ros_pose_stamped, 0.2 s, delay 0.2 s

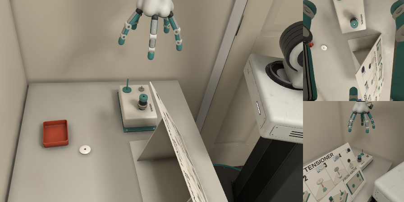R 504 -8 1118, 0 0 -100, -67 74 0, 158, tips 0 -90 147, 86 -28 147, 53 73 147, -53 73 147, -86 -28 147. Base. Camera 485 765 1550, -1 -75 -66, -99 -9 12
pose: {position: {x: 0.5044, y: -0.0081, z: 1.1182}, orientation: {x: -0.358, y: 0.934, z: 0.002, w: 0.000}}
gripper: {position: 0.1581}
thumb: {thumb_x: 0.0000, thumb_y: -0.0899, thumb_z: 0.1467}
index: {index_x: 0.0855, index_y: -0.0278, index_z: 0.1467}
middle: {middle_x: 0.0528, middle_y: 0.0728, middle_z: 0.1467}
ring: {ring_x: -0.0528, ring_y: 0.0728, ring_z: 0.1467}
little: {little_x: -0.0855, little_y: -0.0279, little_z: 0.1467}
base: {forward: 0.0000, left: 0.0000, turn_left: 0.000}

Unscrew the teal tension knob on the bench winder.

pose: {position: {x: 0.5046, y: -0.0082, z: 1.0749}, orientation: {x: -0.358, y: 0.934, z: 0.002, w: 0.000}}
thumb: {thumb_x: 0.0000, thumb_y: -0.0898, thumb_z: 0.1467}
index: {index_x: 0.0855, index_y: -0.0279, index_z: 0.1467}
